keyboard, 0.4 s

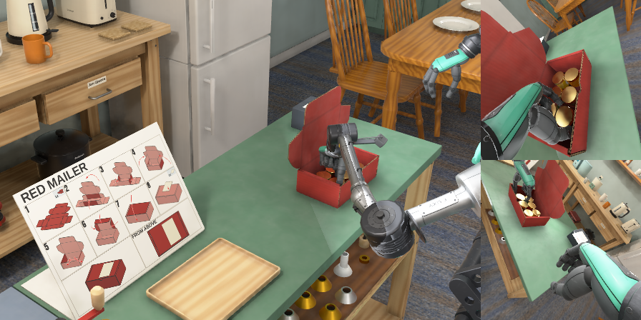R 615 789 1766, 0 100 0, -100 0 6, 31, tips 15 24 125, 21 70 125, 4 70 125, -12 70 121, -27 72 109. L 281 931 1497, 0 100 0, -5 0 -100, 31, tips 16 -15 124, 15 -77 125, 7 -45 63, -10 -43 56, -22 -42 51. Base. Camera 1805, 1 50 86, 100 -1 0

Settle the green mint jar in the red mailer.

R> x1 L> a2 r31 w8 e6 index 0 -1 1 middle 0 2 9 ring 0 1 4 little 0 3 7
